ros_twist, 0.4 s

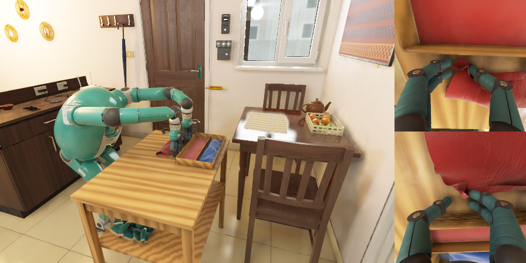R 619 -89 778, -3 0 -100, 0 100 0, 32, tips 0 -25 145, 12 24 146, -12 24 146. L 619 94 779, -2 0 -100, 0 -100 0, 32, tips 0 25 145, 12 -24 147, -12 -24 146. Base. Camera 1073 -1063 1356, -29 87 -39, 95 31 -1

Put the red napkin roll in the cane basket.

right_twist: {linear: {x: 0.011, y: -0.003, z: 0.000}, angular: {x: -0.01, y: -0.04, z: 0.00}}
right_gripper: {position: 0.033}
right_thumb: {thumb_x: 0.000, thumb_y: 0.000, thumb_z: 0.000}
right_index: {index_x: 0.000, index_y: 0.000, index_z: 0.000}
right_middle: {middle_x: 0.000, middle_y: 0.000, middle_z: 0.000}
left_twist: {linear: {x: 0.009, y: 0.002, z: 0.000}, angular: {x: 0.00, y: -0.03, z: 0.00}}
left_gripper: {position: 0.032}
left_thumb: {thumb_x: 0.000, thumb_y: 0.000, thumb_z: 0.000}
left_index: {index_x: 0.000, index_y: 0.000, index_z: 0.000}
left_middle: {middle_x: 0.000, middle_y: 0.000, middle_z: 0.000}
cmd_vel: {linear: {x: 0.000, y: 0.000}, angular: {z: 0.000}}
